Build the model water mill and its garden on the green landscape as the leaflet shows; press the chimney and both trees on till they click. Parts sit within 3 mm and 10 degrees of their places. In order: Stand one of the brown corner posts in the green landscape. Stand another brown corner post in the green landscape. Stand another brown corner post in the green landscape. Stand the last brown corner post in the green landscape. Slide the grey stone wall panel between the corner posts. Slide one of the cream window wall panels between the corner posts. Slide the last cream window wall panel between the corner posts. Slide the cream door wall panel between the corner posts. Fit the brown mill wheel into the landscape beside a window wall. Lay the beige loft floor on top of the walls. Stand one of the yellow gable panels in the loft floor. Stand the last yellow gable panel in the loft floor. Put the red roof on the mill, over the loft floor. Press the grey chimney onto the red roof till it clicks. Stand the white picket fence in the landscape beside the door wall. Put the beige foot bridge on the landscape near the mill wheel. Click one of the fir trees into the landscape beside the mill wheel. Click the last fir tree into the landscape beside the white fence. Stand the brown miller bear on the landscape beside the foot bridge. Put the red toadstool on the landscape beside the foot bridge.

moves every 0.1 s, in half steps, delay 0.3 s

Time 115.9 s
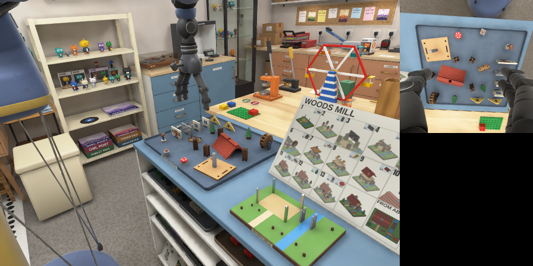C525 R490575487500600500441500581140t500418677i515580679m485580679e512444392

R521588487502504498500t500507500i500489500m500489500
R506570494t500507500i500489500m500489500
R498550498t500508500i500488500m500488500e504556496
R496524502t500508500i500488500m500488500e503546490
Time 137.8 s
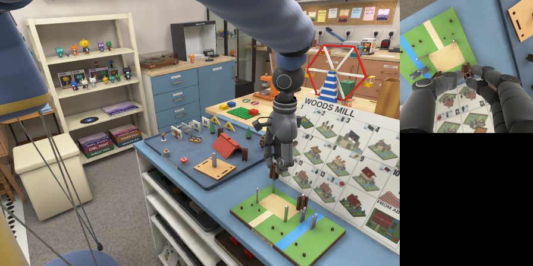C525 R552604409498600505488495599008t500483676i515518678m485510676e488476326

R496510500
R496510502
R496510502
R496510500
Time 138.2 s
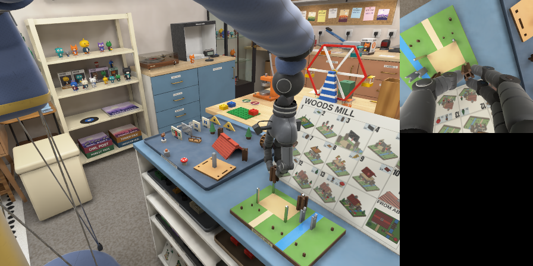C525 R552607409498600505488494599008t500483676i515518678m485510676e489476326

R496510500
R496510500
R496510500
R496510500
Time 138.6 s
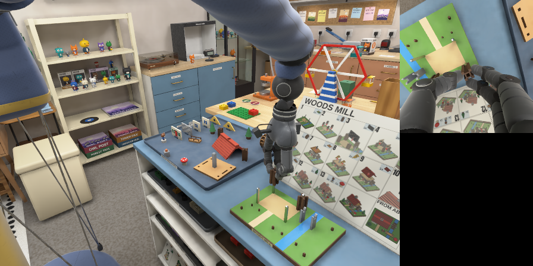C525 R552609409498600505488495599008t500483676i515518678m485510676e489476327

R496510500
R496510500
R494510500
R496510500
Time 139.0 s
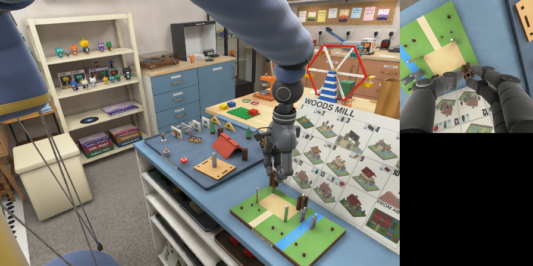C525 R552612409498600505488494599008t500483676i515518678m485510676e490477328

R496510500
R496510500
R496510500
R496510500
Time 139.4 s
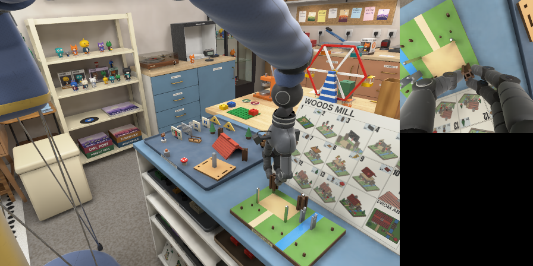C525 R552614409498600505488495599008t500483676i515518678m485510676e490477329

R496510500
R496510500
R496510502
R496506502
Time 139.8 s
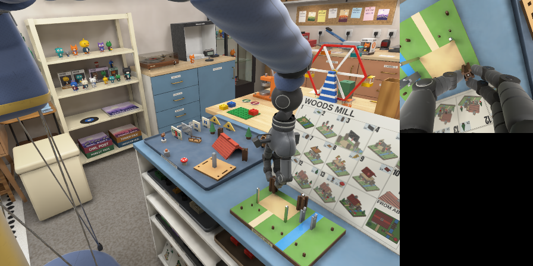C525 R552617409498600505488494599008t500483676i515518678m485510676e491477329

R496496500
hold
R496498500
hold
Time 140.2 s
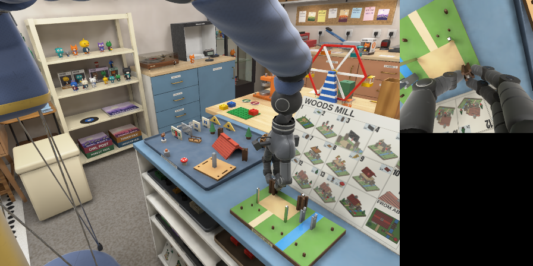C525 R552619409498600505488495599008t500483676i515518678m485510676e491478330

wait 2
Rt500504498
Rt500502499i500496499
Rt500499500i500501500
Rt500498500i500502500m500502500
Rt500497500i500503500m500504500
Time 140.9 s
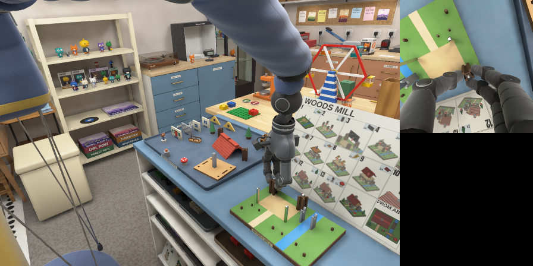C525 R552619409498600505488494599008t500483676i515518678m485510676e491478330

Rt500496500i500504500m500505500
Rt500494500i500506500m500509501
Rt500495500i500503500m500509502
Rm500508502
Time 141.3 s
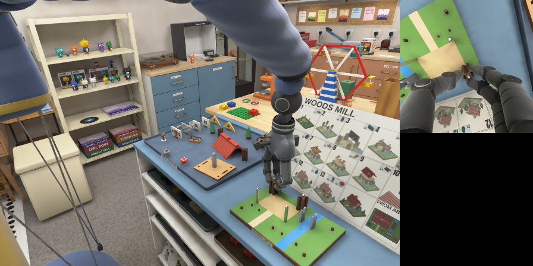C525 R552619409498600505488494599013t500481676i515521679m485512676e491478330

hold
Rt500499500
R496480500m500502500
R496456502500502500500
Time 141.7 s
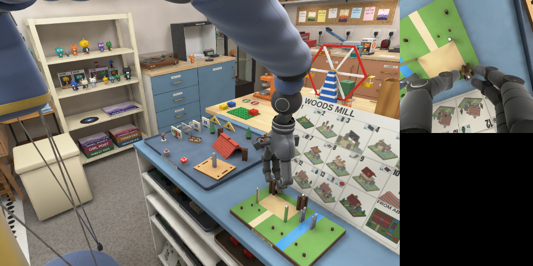C525 R552619409498600505488494599025t500475676i515525679m485522678e491478330

R490440525500510500500
R482442557498520500500
R476458587496528500500
R475478603496534502500
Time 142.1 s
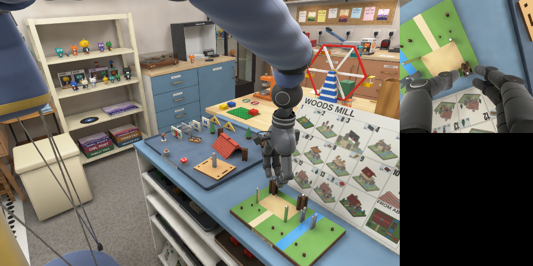C525 R552614409499600506488494599027t500475676i515524679m485524678e490477328

R475492607496538502500
R475496605496540500500e556502598
R473498602496538500500
R471496602498538500500
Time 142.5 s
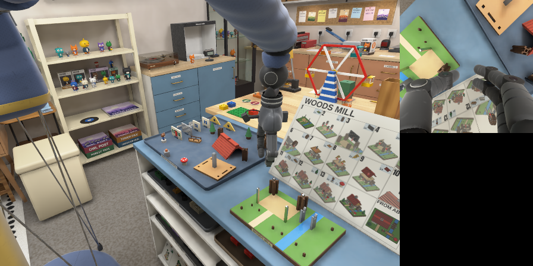C525 R548606425500600504507496600027t500474676i515524679m485524678e495476335

R471500600498536502500
R475502599498532500500
R479510577498524500500e531512584
R485516549498514500500
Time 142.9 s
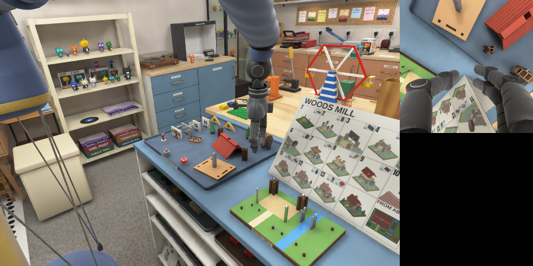C525 R543606449500600501538499592027t500474676i515524679m485524678e504476352

R493512522500506500500
R496504506
hold
hold
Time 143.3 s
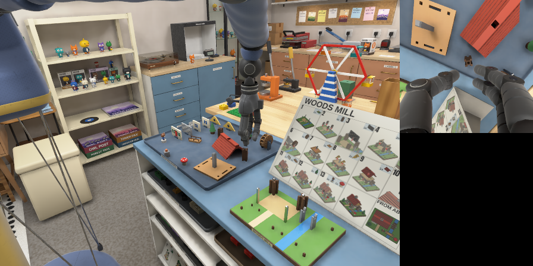C525 R540608464500600499551500586027t500474676i515524679m485524678e510478368

R492510501500508500500t500498500i500501499m500502500
R490524503500518500500t500496500i500504499m500504500
R488536503500526500500
R488540503500528500500i500503500
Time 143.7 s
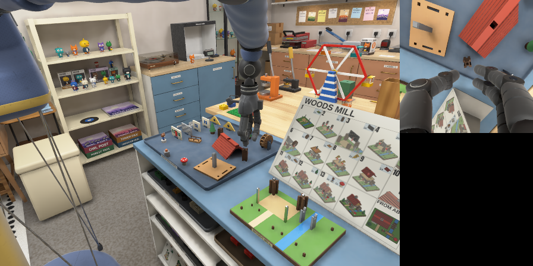C525 R540608464500600500552500585027t500474676i515524679m485524678e510478368

R490542501500518500500
R494540502500508500500
R496526498
R496508500
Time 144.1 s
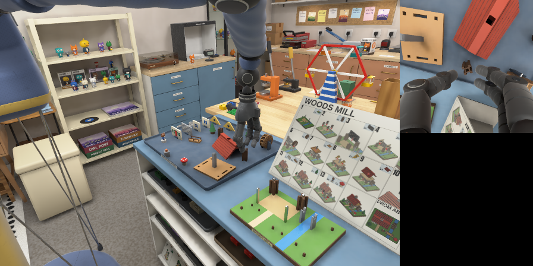C525 R538615464500600500565500576034t500471676i515528678m485528678e511481370

hold
hold
Rt500504500i500496500m500496500
Rt500512500i500489500m500488500
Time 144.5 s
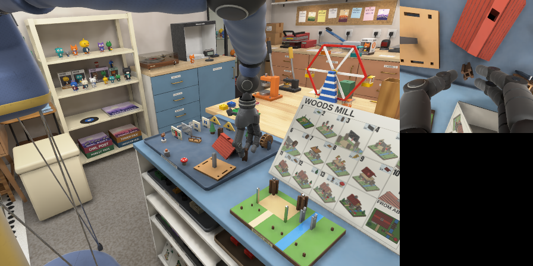C525 R538621464499600500568501574035t500471676i515528678m485528678e511484372

Ri500489500
Rt500510500i500489500m500489500
Rt500503499i500498499m500498499
Rt500505498i500497499m500498499
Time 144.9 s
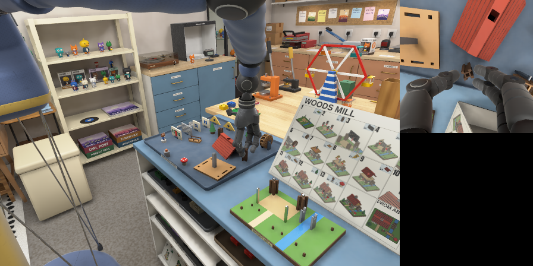C525 R538621465500600500568500574022t500477677i515522678m485522678e511484371

Rt500506496i500495497m500497498
Rt500506498i500494498m500497499
Ri500492498m500497499
hold
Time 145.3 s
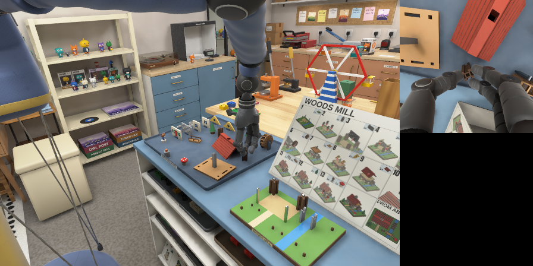C525 R538621465500600500568500574012t500483676i515519678m485516677e511484371

hold
R496474500t500505498i500492497m500499500
R498446498500496500500e500484498
R501418484502488500500e495468478
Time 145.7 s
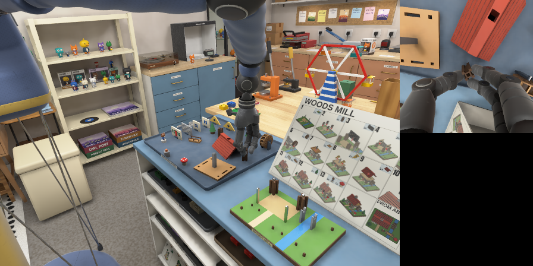C525 R538621465500600500568500574009t500484676i515518678m485513676e511484371

R502408464502482500500
R506420434500476500500
R510438412500472500500
R513464397500468500500
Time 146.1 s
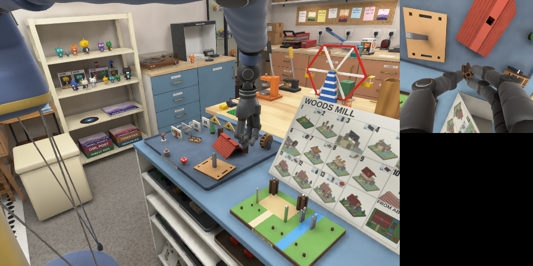C525 R539609462500600501563499577009t500484676i515518678m485512676e510479367

R515480389500468500500
R515492387500466502500
R515496387502466502500
R515498389502464500500
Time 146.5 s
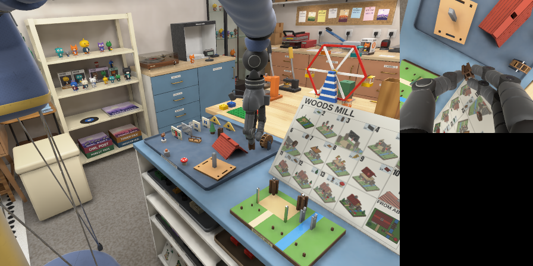C525 R541598446500600502548498587009t500484676i515518678m485512676e503475349

R515498389500464500500
R515500387500466500500
R515500387502468500500
R513500387502470500500
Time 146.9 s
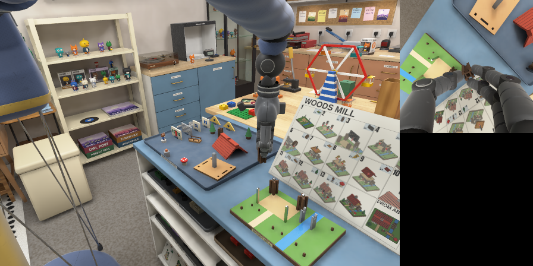C525 R545597420499600503521497598009t500484676i515518678m485512676e492476331

R515500389500472500500
R515502397500474500500
R512506409500480500500
R506516440498488500500
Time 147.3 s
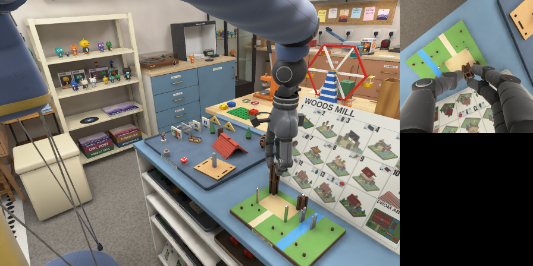C525 R549597398498600504501496600009t500484676i515518678m485512676e481476317

R502524470498494500500
R498518494
hold
R494498502500500500500
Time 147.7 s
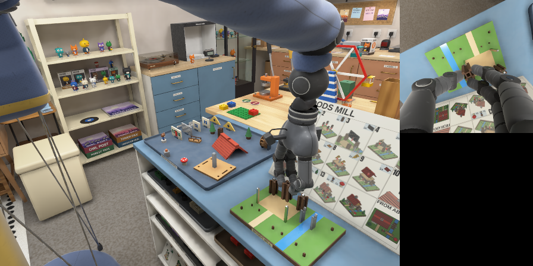C525 R552600379497600504486496599009t500484676i515518678m485512676e474475309

hold
R496498500
R496502500502502500500
R496506498502506502500
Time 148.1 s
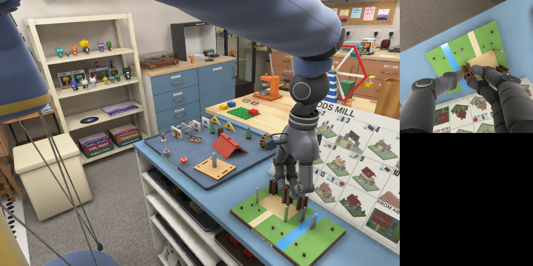C525 R552602378497600504485496599009t500484676i515518678m485512676e474475310

R496508498t500505499i500491497m500499500
R498508502502502500500
R496508502
R496508500
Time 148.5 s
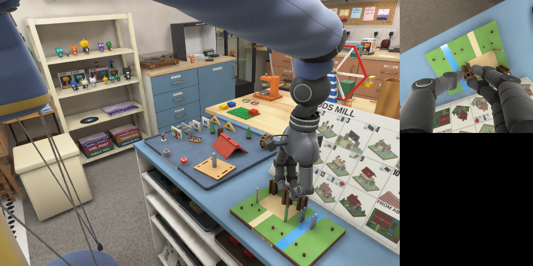C525 R552603378496600505487495599009t500484676i515518678m485512676e474475309

R496508500
R496510502
R496510502
R496510502
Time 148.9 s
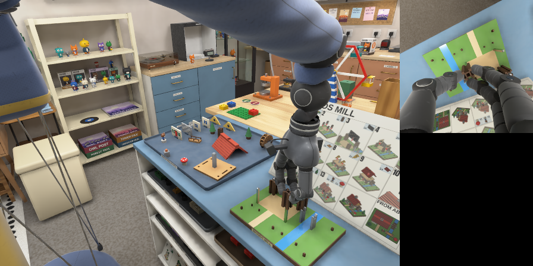C525 R552605378497600505488494599008t500484676i515518678m485511676e474475310

R496510500
R496510500
R496510500
R496510500
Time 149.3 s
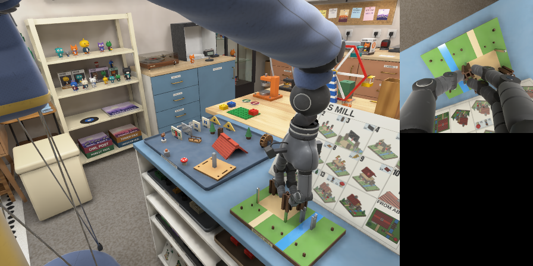C525 R552607378497600505488494599008t500484676i515518678m485511676e475476310

R496510500
R496510502
R496510502
R496510500
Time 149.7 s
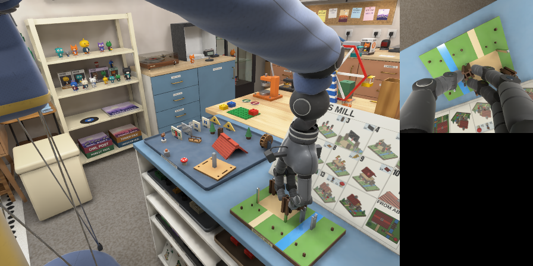C525 R552610378496600505488494599008t500484676i515518678m485511676e476476311

R496510500
R496510502
R496512502
R496510502
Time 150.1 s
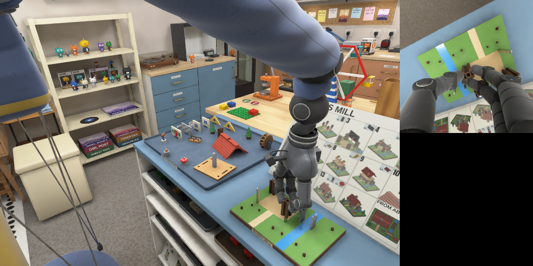C525 R552612378496600505488494599008t500484676i515518678m485511676e476476312

R496510500
R496510500
R496510500i500490497m500499500
R496510500
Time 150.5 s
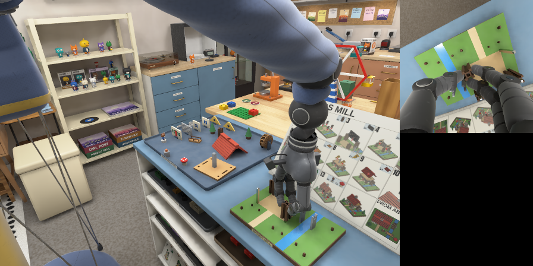C525 R552615378496600505488494599008t500484676i515518678m485511676e477476313

R496510500
R496510500
R496508500
hold
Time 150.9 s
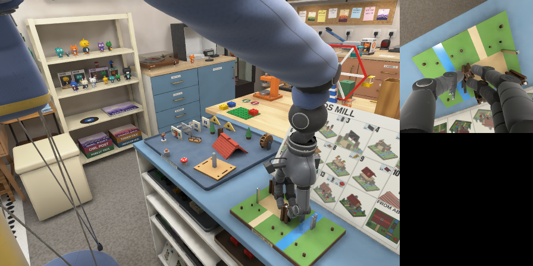C525 R552617378497600505488494599008t500484676i515518678m485510676e478476313

R496496500
hold
hold
hold
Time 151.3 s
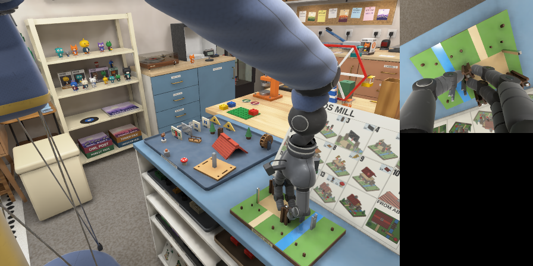C525 R552618378496600505488494599008t500484676i515518678m485510676e478477314

R496498500
hold
Rt500504499i500493498
Rt500501500i500498500
Rt500499500i500501500m500501500
Rt500497500i500502500m500503500
Rt500496499i500503499m500504500
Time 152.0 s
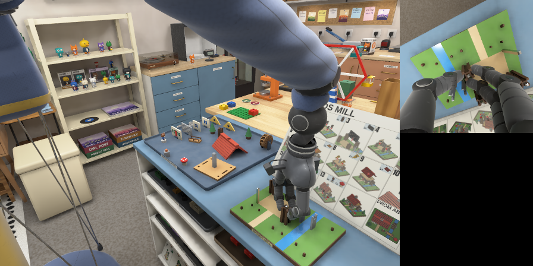C525 R552618378497600505488494599008t500483677i515518678m485510676e478477314

Rt500494500i500505500m500508501
Rt500494500i500506499m500510501
Ri500503500m500509501
Rm500506501
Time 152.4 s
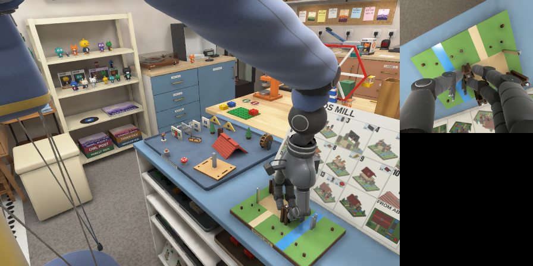C525 R552618378497600505488494599013t500481677i515520679m485512676e478477314

Ri500499500
R496492502
R496472502
R493452510
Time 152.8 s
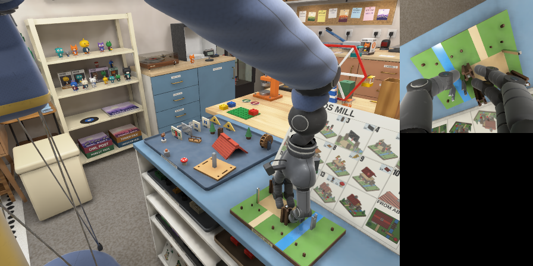C525 R552618378497600505488494599026t500475677i515525678m485522677e478477314

R488442535500496500500
R482448565498494500500
R478466591498492500500
R475484603498490500500
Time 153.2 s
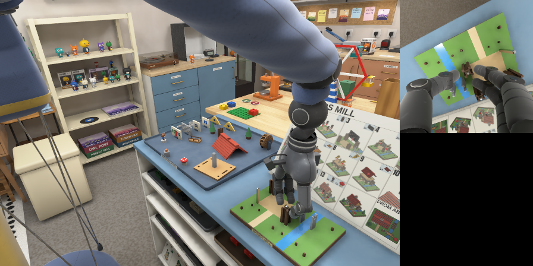C525 R552613379497600506488494599026t500475677i515524678m485523678e477476312

R473494608498490500500
R473496608500490500500
R473496606500488500500
R471496604500488500500
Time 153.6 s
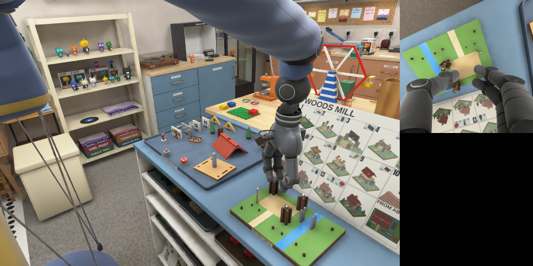C525 R548606395497600504482495598026t500475677i515524678m485523678e481476317

R473498606498488500500e558512586
R473500606498486500500e556506588
R473498608500486500500
R473498606500486500500
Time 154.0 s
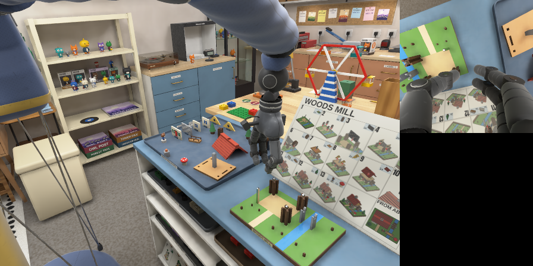C525 R544605415497600504475496597026t500475677i515524678m485523678e490478329

R473498606498486498500
R473498606498486498500
R473498606500488498500
R471498606500488500500e536510597
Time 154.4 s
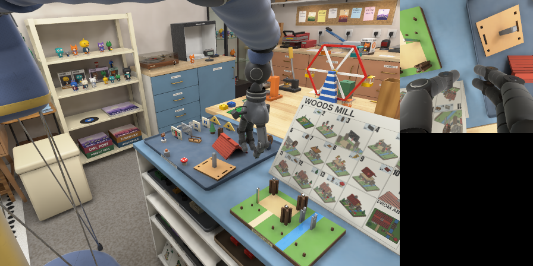C525 R538605441497600502465497593026t500475677i515524678m485523678e500479345

R471498606500486500500e533508600
R473498606500486498500
R473498606500488498500
R473496606498488498500
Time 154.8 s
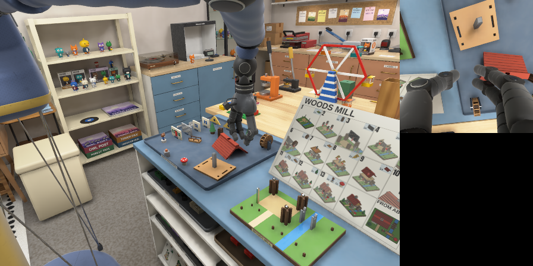C525 R533606463498600501456498590026t500475677i515524678m485523678e508481364

R473498606498488498500
R471498606500488498500e515510611
R471500606500490498500
R473498604500490498500
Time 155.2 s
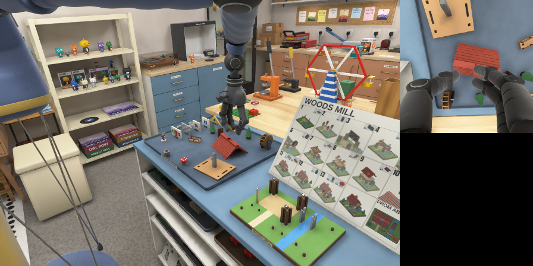C525 R529605485499600500448499585026t500475677i515524678m485523678e514482385

R474502596500492500500
R479504581500494500500
R484512553500496498500
R490514529
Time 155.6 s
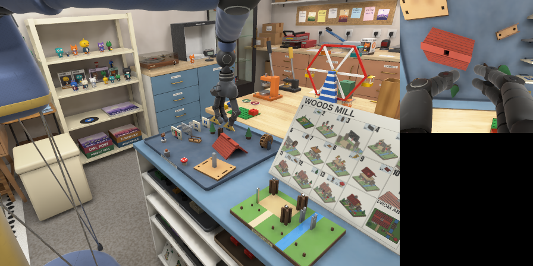C525 R524606505500600500442500581026t500475677i515524678m485523678e516483407

R493510512502498498500
R496502502
hold
hold
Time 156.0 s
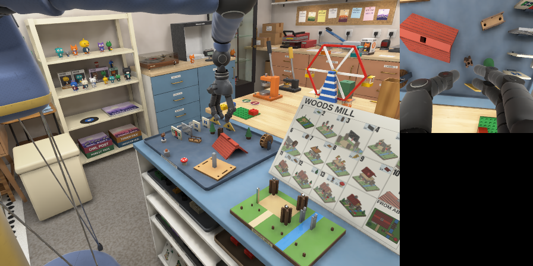C525 R521608520500600499438501579026t500475677i515524678m485523678e516485419

R492514497t500496500i500504500m500505500
R488530493e498518506
R489544489500502502500
R491546491
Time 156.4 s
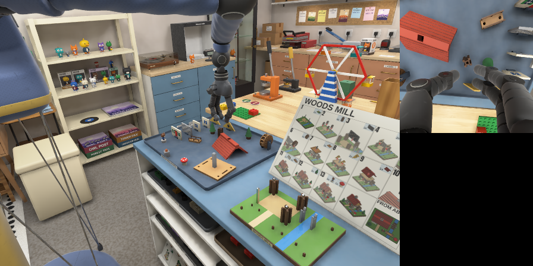C525 R521608521500600500438500578026t500475677i515524678m485523678e516485419

R492542495
R494530498
R496514500
hold
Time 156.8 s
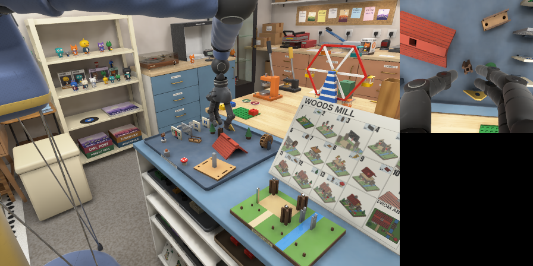C525 R519617519499600500439500579034t500471677i515528678m485528678e516489419

hold
hold
Rt500509500i500491500m500492500
Rt500512500i500488500m500489500
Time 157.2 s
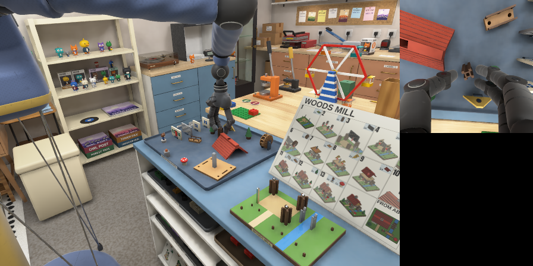C525 R519621519499600500438500579035t500471677i515528678m485528678e515491420

Rt500512500i500488500m500489500
Rt500506500i500494500m500495500
Rt500501500i500499500m500495500
R496500500t500502499i500497499m500499500
Rt500505498i500495498m500498499
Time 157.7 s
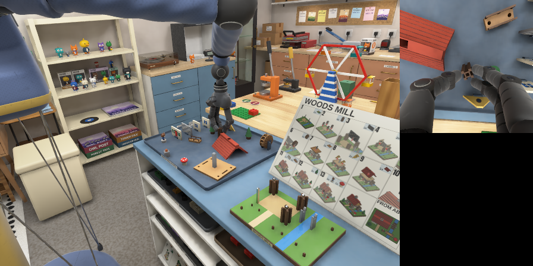C525 R519621519499600500438500579015t500481677i515519678m485519678e515491420

Rt500508496i500493497m500497498
Rt500509497i500492497m500496498
hold
Rt500506498i500491497
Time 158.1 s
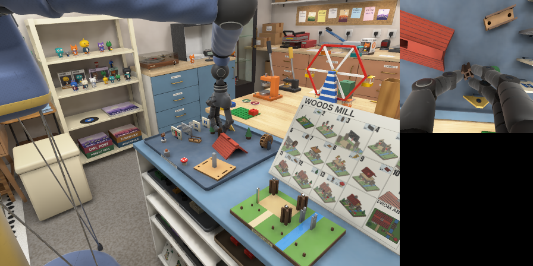C525 R519621519499600500438500579012t500483677i515518679m485515677e515491420

hold
hold
R496474500
R496446498
R499418486500504500500
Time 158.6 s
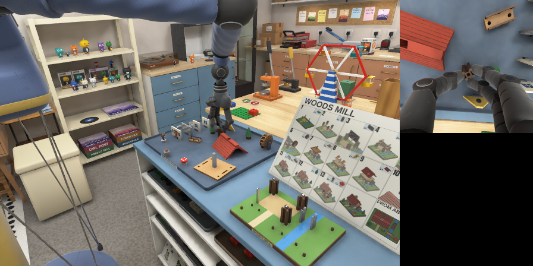C525 R519621519499600500438500579008t500484676i515519679m485512676e515491420

R502410466500508500500e505462456
R506418436500510500500e504448436
R512438413500512502500e503448424
R513462397500512502500e498470410
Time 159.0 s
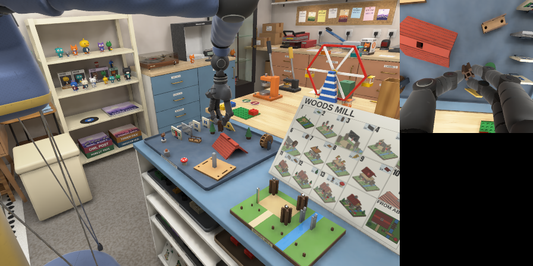C525 R519609517500600500440499580008t500484676i515519679m485512676e516487416

R513482391498512502500e491494399
R515490389498514502500e486500401
R515500389500514504500
R515498389500514502500
